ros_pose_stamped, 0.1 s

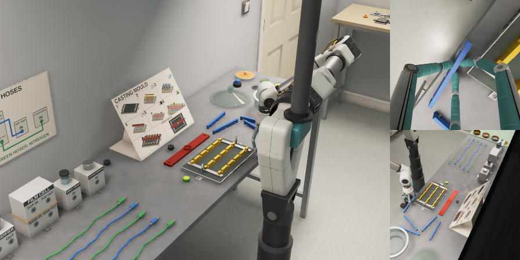R 273 -546 21, 0 0 -100, 100 1 0, 15, tips 0 -9 200, 14 9 200, -14 9 200. Base. Camera -418 1357 1298, 41 -76 -51, -88 -48 0
pose: {position: {x: 0.2727, y: -0.5462, z: 0.0214}, orientation: {x: -0.704, y: -0.710, z: 0.001, w: 0.001}}
gripper: {position: 0.0146}
thumb: {thumb_x: 0.0000, thumb_y: -0.0086, thumb_z: 0.2003}
index: {index_x: 0.0138, index_y: 0.0087, index_z: 0.2002}
middle: {middle_x: -0.0135, middle_y: 0.0089, middle_z: 0.2002}
base: {forward: 0.0000, left: 0.0000, turn_left: 0.000}

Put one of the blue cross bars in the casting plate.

pose: {position: {x: 0.2737, y: -0.5446, z: 0.0385}, orientation: {x: -0.703, y: -0.711, z: 0.001, w: 0.002}}
gripper: {position: 0.0107}
thumb: {thumb_x: 0.0000, thumb_y: 0.0084, thumb_z: 0.1940}
index: {index_x: 0.0136, index_y: -0.0037, index_z: 0.1983}
middle: {middle_x: -0.0118, middle_y: -0.0041, middle_z: 0.1976}
base: {forward: 0.0000, left: 0.0001, turn_left: 0.000}
